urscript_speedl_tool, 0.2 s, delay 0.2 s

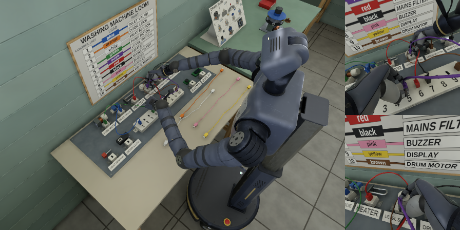R -129 1126 1046, -45 77 -46, -73 -2 69, 3, tips 11 35 124, 18 61 125, 6 45 63, -11 43 56, -22 41 51. L -68 1131 879, 20 93 31, 79 4 -61, 4, tips 16 -34 124, 17 -61 125, 7 -45 63, -10 -43 56, -22 -42 51. Base. Camera 1194, 2 81 58, 100 -3 0

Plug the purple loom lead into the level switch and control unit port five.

speedl(in_tool([0.000, 0.000, 0.000, 0.00, 0.00, 0.00]), a=5) # right
rq_move(255) # right
set_thumb([0.000, 0.000, 0.000]) # right
set_index([0.000, 0.000, 0.000]) # right
set_middle([0.000, 0.000, 0.000]) # right
set_ring([0.000, 0.000, 0.000]) # right
set_little([0.000, 0.000, 0.000]) # right
speedl(in_tool([0.000, 0.000, 0.000, 0.00, 0.00, 0.00]), a=5) # left
rq_move(255) # left
set_thumb([0.000, 0.000, 0.000]) # left
set_index([0.000, 0.000, 0.000]) # left
set_middle([0.000, 0.000, 0.000]) # left
set_ring([0.000, 0.000, 0.000]) # left
set_little([0.000, 0.000, 0.000]) # left
set_base([0.000, 0.000, 0.00])
